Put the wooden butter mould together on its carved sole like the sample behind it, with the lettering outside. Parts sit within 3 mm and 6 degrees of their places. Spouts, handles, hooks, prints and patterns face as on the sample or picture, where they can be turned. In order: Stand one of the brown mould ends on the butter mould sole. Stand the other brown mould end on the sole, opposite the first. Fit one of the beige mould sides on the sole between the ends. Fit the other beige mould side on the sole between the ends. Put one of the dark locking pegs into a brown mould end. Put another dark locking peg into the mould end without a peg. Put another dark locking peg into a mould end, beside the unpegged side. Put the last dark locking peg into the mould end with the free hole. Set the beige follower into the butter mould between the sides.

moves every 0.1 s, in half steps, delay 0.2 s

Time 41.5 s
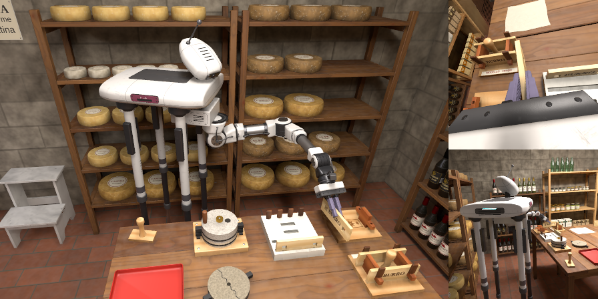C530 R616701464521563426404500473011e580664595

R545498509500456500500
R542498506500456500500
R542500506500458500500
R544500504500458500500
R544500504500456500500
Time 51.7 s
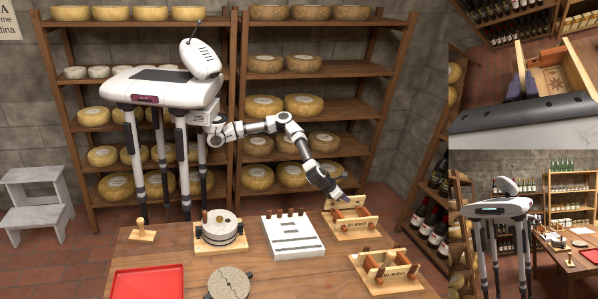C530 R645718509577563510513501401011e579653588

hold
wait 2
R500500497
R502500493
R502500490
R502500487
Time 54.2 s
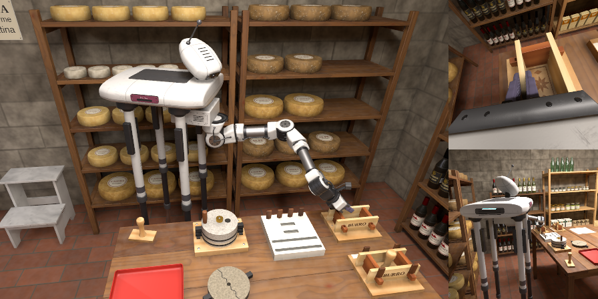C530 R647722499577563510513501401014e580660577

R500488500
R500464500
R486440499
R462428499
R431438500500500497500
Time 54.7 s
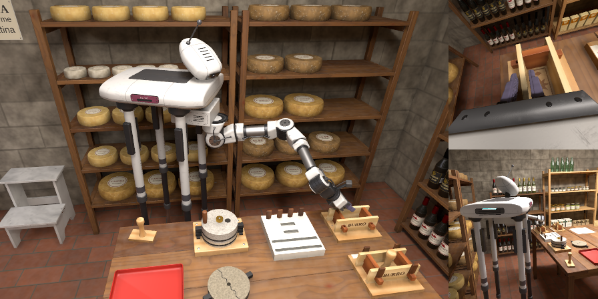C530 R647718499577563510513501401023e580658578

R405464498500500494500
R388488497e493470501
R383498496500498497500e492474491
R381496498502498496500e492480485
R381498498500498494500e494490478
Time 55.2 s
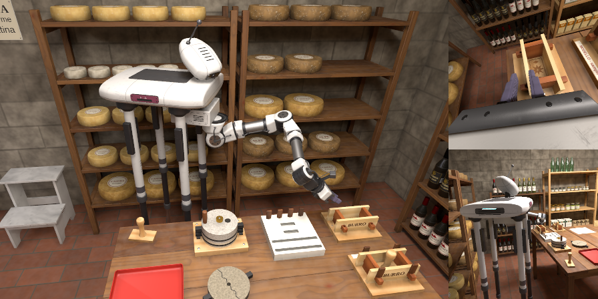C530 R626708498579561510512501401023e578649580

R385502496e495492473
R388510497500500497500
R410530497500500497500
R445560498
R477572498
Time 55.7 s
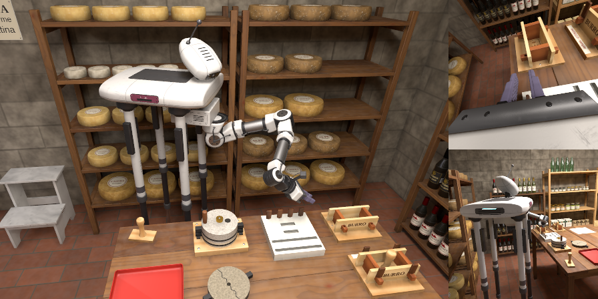C530 R595709498581558510513500401023e576646574

R494562500
R497536500
R500516500
hold
hold
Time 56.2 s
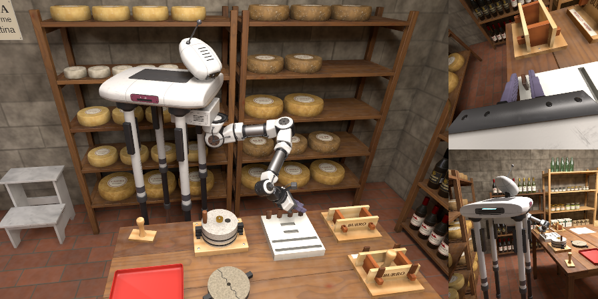C530 R592721498581557511513500401023e577653570

R500500500500500500477
hold
hold
hold
hold
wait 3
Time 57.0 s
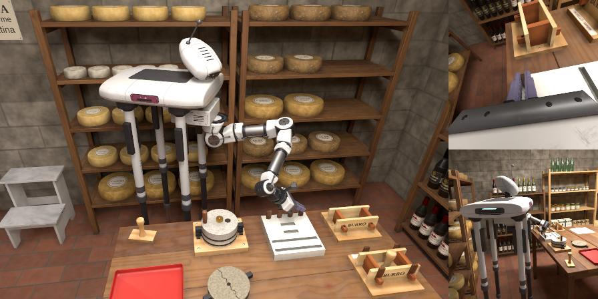C530 R592721498581557511513500401007e577653570

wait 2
R500480500
R500458500
R500436500
R503424500
R516412497
R533410492
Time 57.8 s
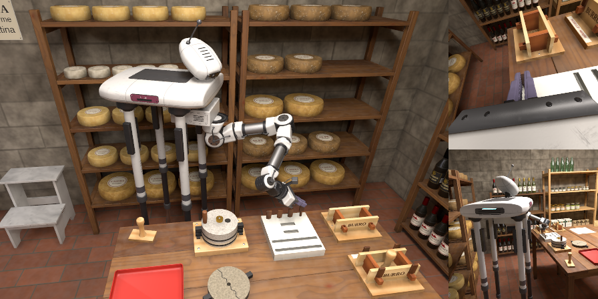C530 R592712498581558510513500401007e577649571

R565436483
R592470475
R611494472
R613500471
R613500471502502499500
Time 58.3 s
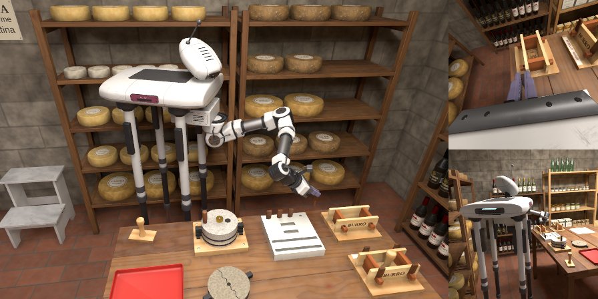C530 R607697494581558511514500401007e575642575

R613500471
R613502471
R613502471
R611502469
R611502469
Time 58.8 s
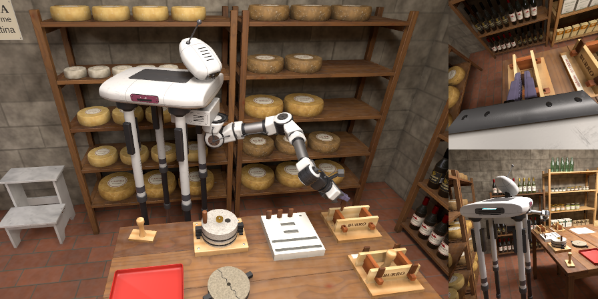C530 R635697487581557512513501401007e576647570

R610502471
R604506473
R575528482
R540548494
R514552501
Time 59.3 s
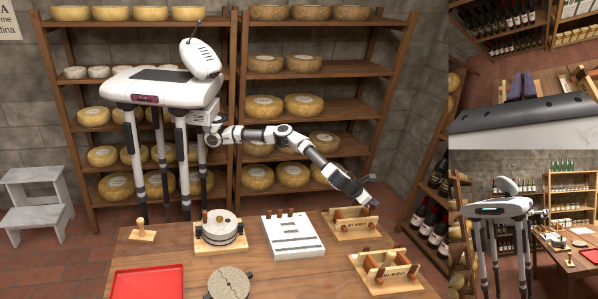C530 R664699479581557511513501401007e573658553

R503540503
R498522501
hold
hold
hold
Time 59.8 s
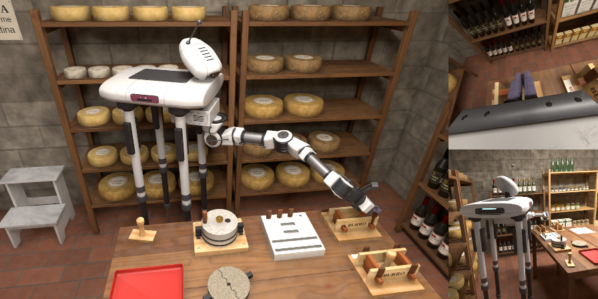C530 R665707480582557511513501401007e574663552

hold
R500502500501500502500
R500504500
R498510501
R500512500
R500512500
R499512498
R499516498
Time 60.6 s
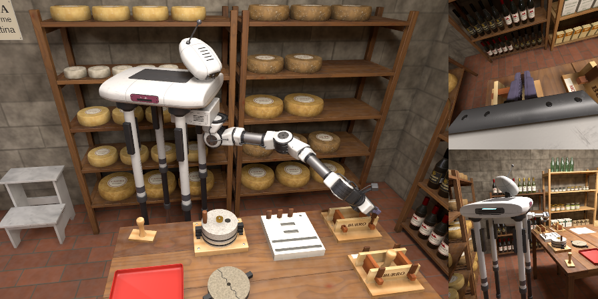C530 R665708480581557511513502401007e574664552

R500518500
R500518500
R501520502
R501524502500500503500
R501526502
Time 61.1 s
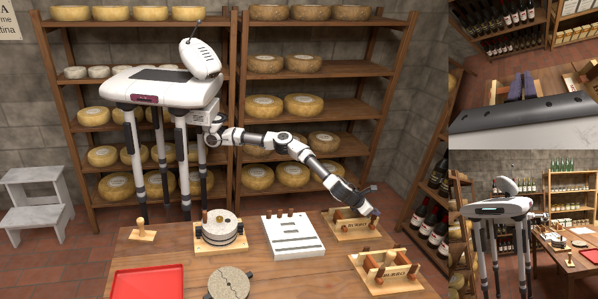C530 R665710479582556511512501401007e574665552

R501526502
R500526500
R500526500
R500526500
R500526500
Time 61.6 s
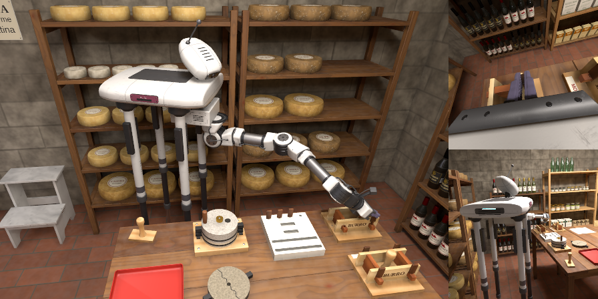C530 R665713479582556511512501401007e574666552

R500526500
R501524502
hold
hold
hold
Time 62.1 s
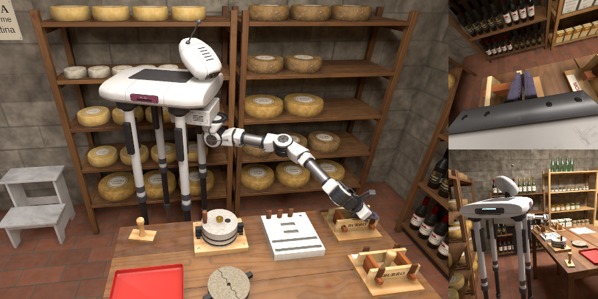C530 R665716479582556511512501401007e574668551

R500508500
R499502498500500500512
R499500498
hold
hold
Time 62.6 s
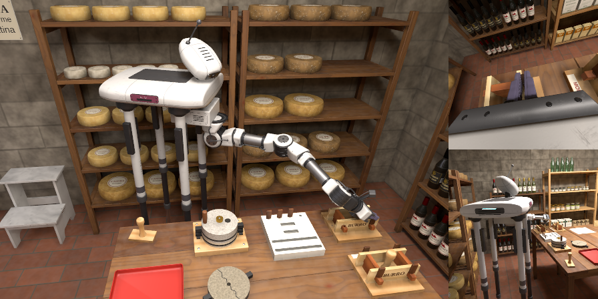C530 R665716479582556511512501401007e574667552

hold
hold
R500496500
R500478500
R496454501500500500503
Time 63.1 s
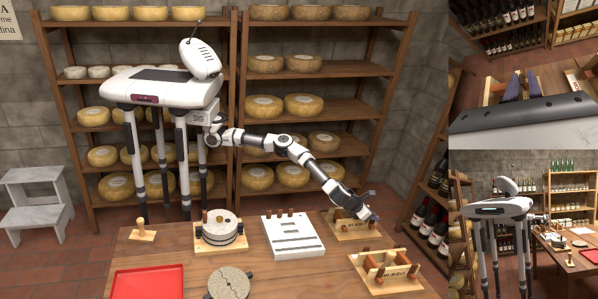C530 R665716479582556511512501401019e574667552

R477436504
R453432510e504438539
R421456516e509442553
R399486521e509452556
R388506521e508468552
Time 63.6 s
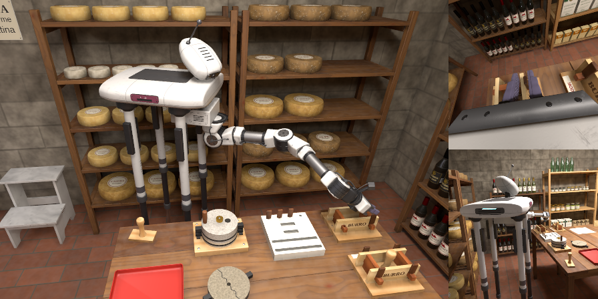C530 R660705480582556511512501401019e575660556

R388508521
R385508521
R387506522
R387508522
R388508521
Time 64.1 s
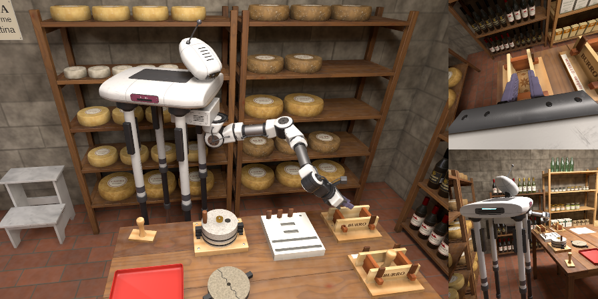C530 R631704486582556510512501401022e576649569

R385508521
R385506521
R385506521
R388510521e495494486
R392518520e496500477
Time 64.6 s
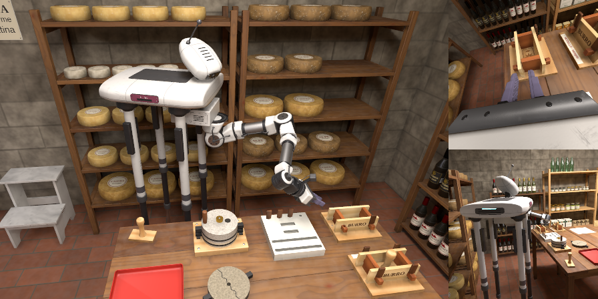C530 R605705491582557510512501401022e576647571

R405532516e492494470
R434554510500498503500e490496464
R467570505
R489566502
R497550500
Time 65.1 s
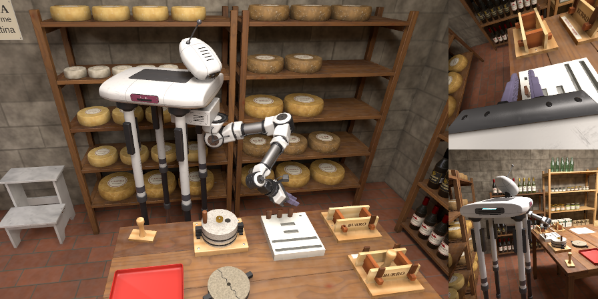C530 R581713496581557511513501401022e574647563

R500526500
hold
hold
R500500500500500500478
hold
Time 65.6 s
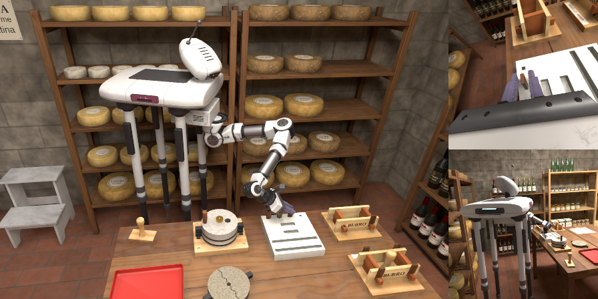C530 R580721496581558511513501401022e575651561

hold
hold
hold
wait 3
R500478500
R500454500
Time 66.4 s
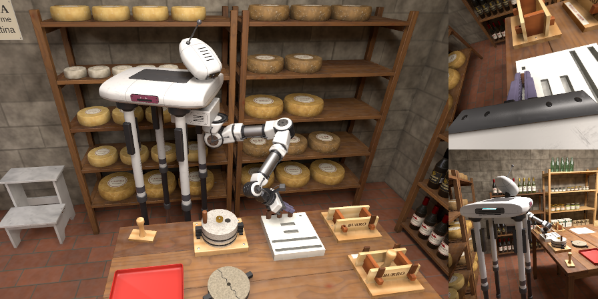C530 R580721496581558511513501401007e575651561

R500430500
R503420497
R521410490
R545414482
R577442473
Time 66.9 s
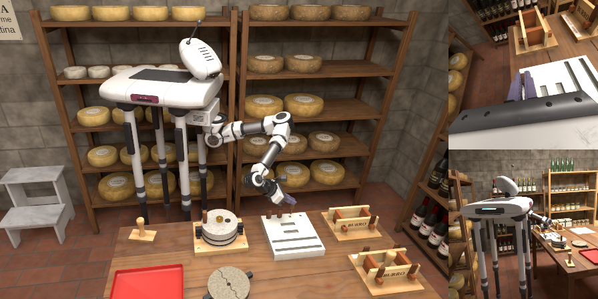C530 R580707496581558511513501401007e573644564

R600474463
R614496457
R614502454500502500500
R612502455
R614502454
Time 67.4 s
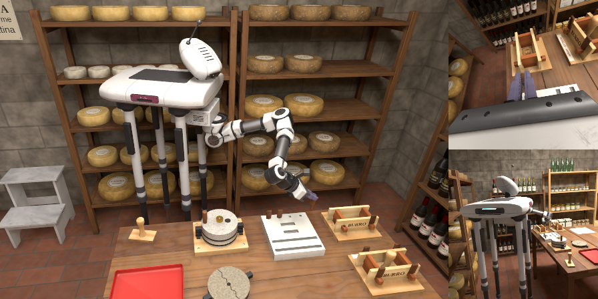C530 R605697486581558512514501401007e573641566

R615502455
R609506458
R581526472
R548546485
R520554496
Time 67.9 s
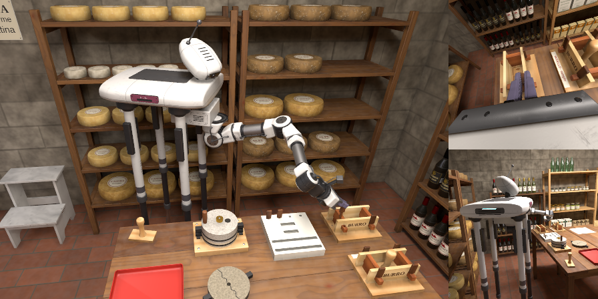C530 R630698476581558512513502401007e573647559

R506542500
R500524503
R498508501
hold
hold
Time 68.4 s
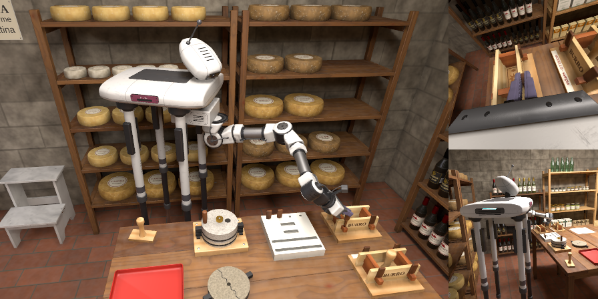C530 R634707475581557511512501401007e574653557

R498502501
R498502504
R498504504
R500508503
R500512500
R500514500
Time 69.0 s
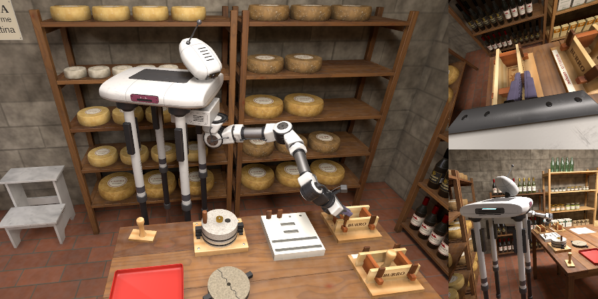C530 R633708476581557511512501401007e574653558

R499514498
R500516500500500500500
R500518500
R498518501
R498520501
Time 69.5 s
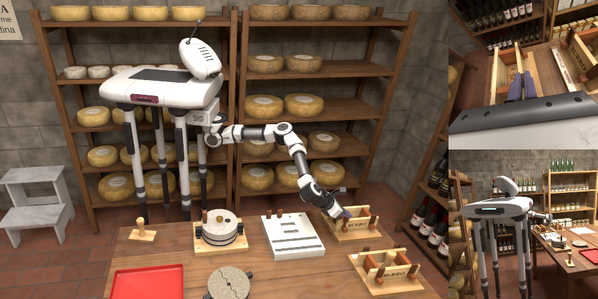C530 R633710476582557511512501401007e574655557

R501524502
R501524502
R501524502
R500524503
R500524503
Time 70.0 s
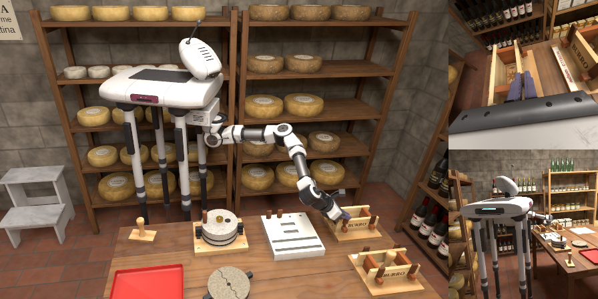C530 R633713476582556511512501401007e575656557

R501524502
R501524502e499502496
R500526500e499504496
hold
hold
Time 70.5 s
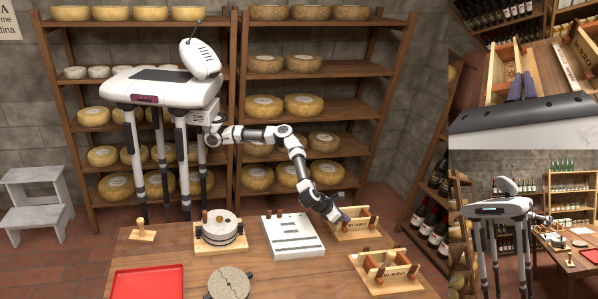C530 R633716476582556511512501401007e575657556

R500508500
R500502500500500500512
hold
hold
hold
R500496500
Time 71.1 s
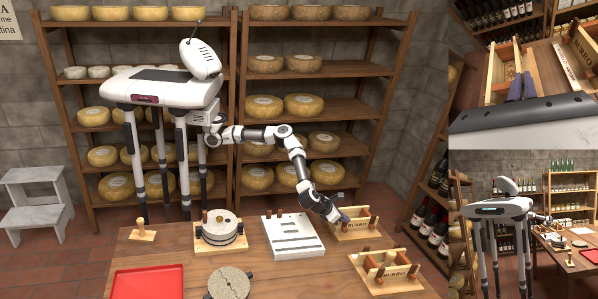C530 R633716476582556511512501401011e574657556

R500474500
R496450501500500500503
R473434508
R445436516500500503500
R413460522500500506500
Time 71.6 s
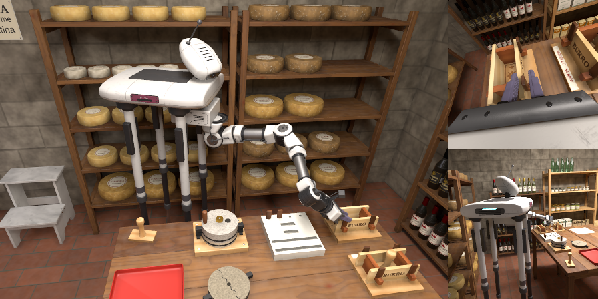C530 R633710476582556511512501401022e574653558

R395488528500500506500
R384508532500500506500
R383510533
R383508533500498506500
R383508533
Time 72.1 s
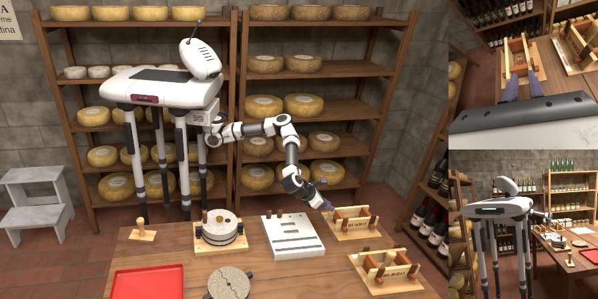C530 R609704483580559510512500401022e574645565

R383510533501498507500e496490495
R383512530501500507500
R386518530
R397530528501500504500
R428554518e491502468
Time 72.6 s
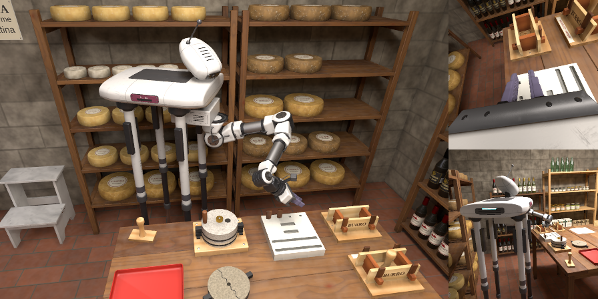C530 R580706491577563510512500401022e573644563

R461572510500498503500e492504470
R486568505
R496550501
R499528498
hold
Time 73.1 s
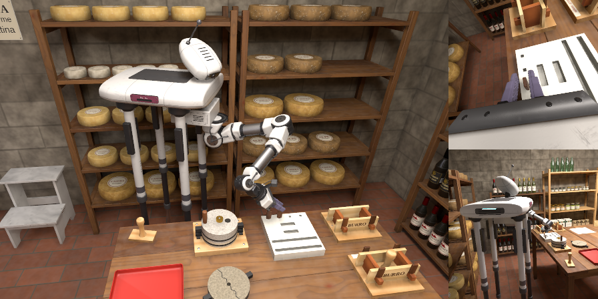C530 R568718495576564510512501401022e572646558

hold
R500500500500500500478
hold
hold
hold
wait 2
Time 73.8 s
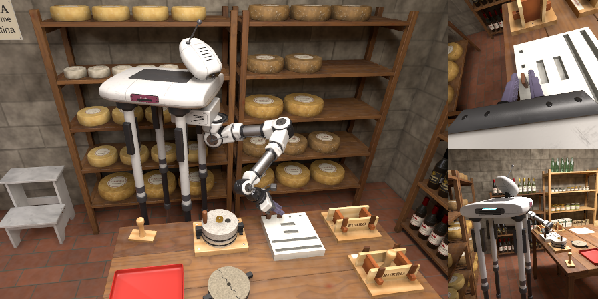C530 R567721495576564510513501401022e572648556

hold
hold
R500478500
R500456500
R500430500
R504418502
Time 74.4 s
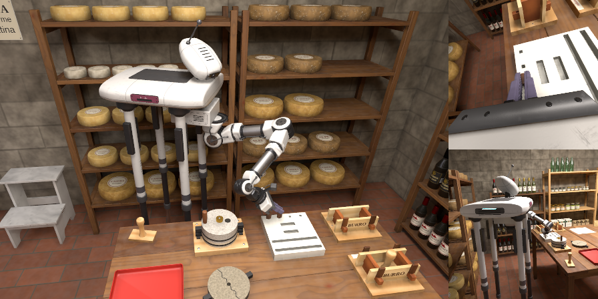C530 R567720495576564510513501401007e572647557

R521410503
R548414506
R580442510
R605474514
R619496515
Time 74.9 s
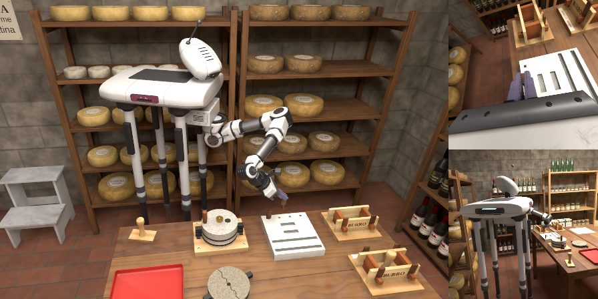C530 R574699495576564510513501401007e571635568

R622500515e519522555
R621500517e523538551
R621502517
R622502515
R621500514
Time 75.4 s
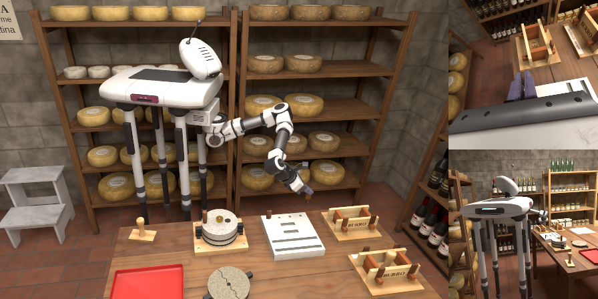C530 R600697498576564511513501401007e574639579

R619500515
R621502517
R619502515
R621502514
R620502512
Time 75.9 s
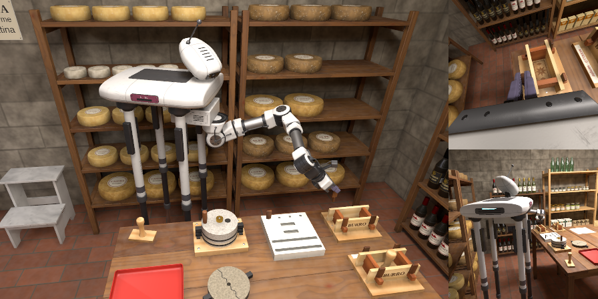C530 R634698503576564511513501401007e577645585

R614504512
R585524506
R551544498
R520552493
R506542492
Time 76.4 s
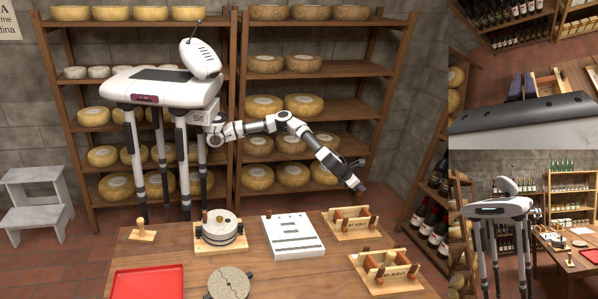C530 R660700505576564511513501401007e579652581

R500524497
hold
hold
hold
R499500496
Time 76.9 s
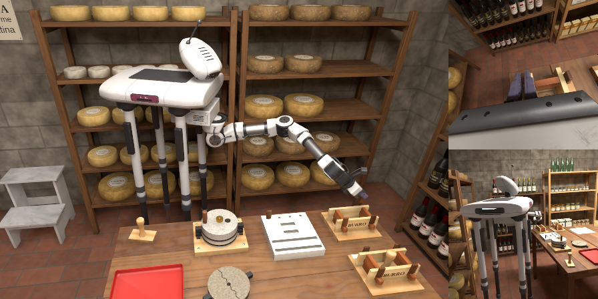C530 R661707504576564510512501401007e579656580

R499502493
R498504491
R499508496
R499510498
R500512500
R500512500
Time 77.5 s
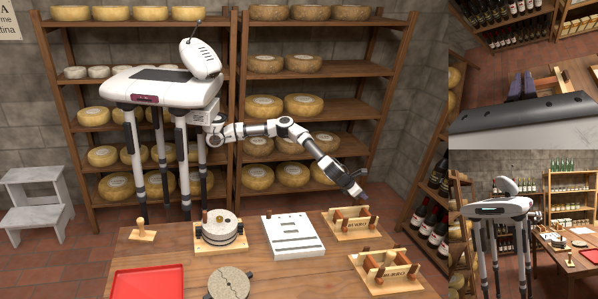C530 R661709503576564510512501401007e579656579

R500514500
R499516498
R499518498
R499520498
R499522498
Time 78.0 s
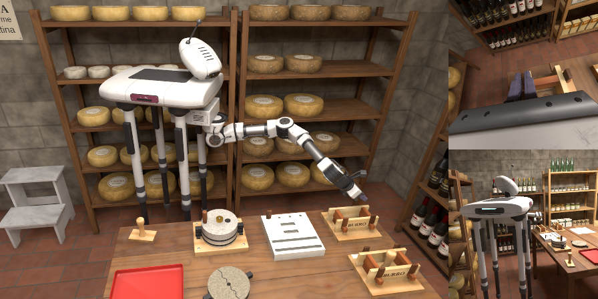C530 R661710503577563511513501401007e580657579

R499524498
R500522497
R500522497
R499522498
R499524498
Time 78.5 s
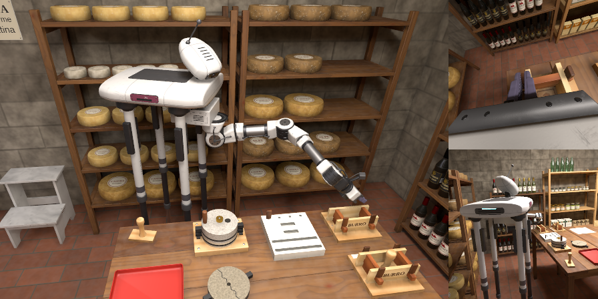C530 R661713503577563511513501401007e580659579

R499522498
R499522498
R499518498
hold
hold
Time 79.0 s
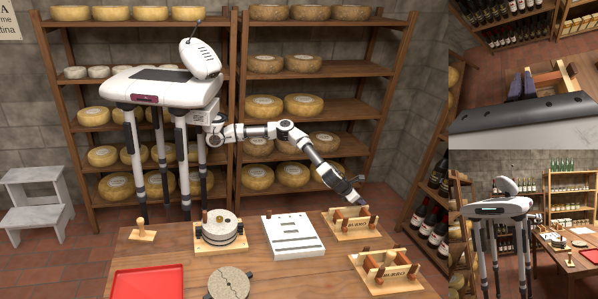C530 R661716503577563510513501401007e580660579

R499508498
R499502498500500500512
hold
R500502500
R500502500
hold
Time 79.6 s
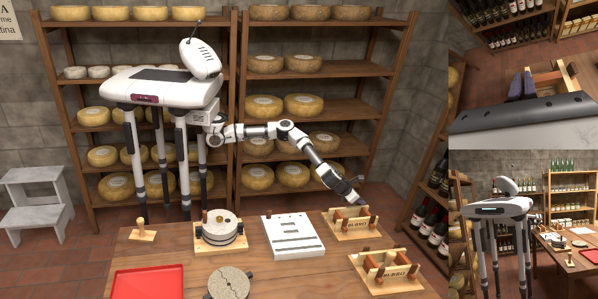C530 R661716503577562511513501401007e580660579

hold
R500494500
R500474500
R494450500500500500503
R470434497
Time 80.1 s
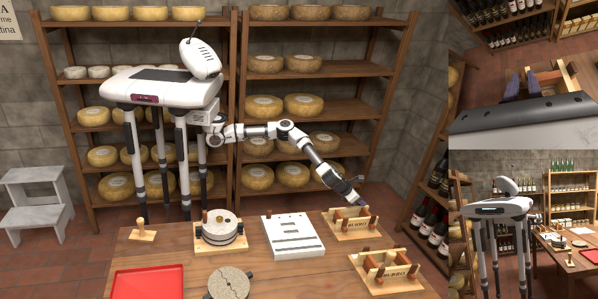C530 R661715503577563510513501401019e580659579

R441436493500500503500e490452516
R409460489e490454516
R390486490500500503500
R379504486501500504500
R379508486
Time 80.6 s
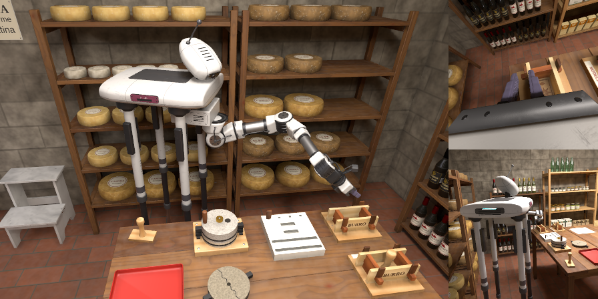C530 R647703502576564510513501401022e578651582

R379508486501500504500
R378506487498500504500
R378506487500498506500
R378508487
R378508485501500504500
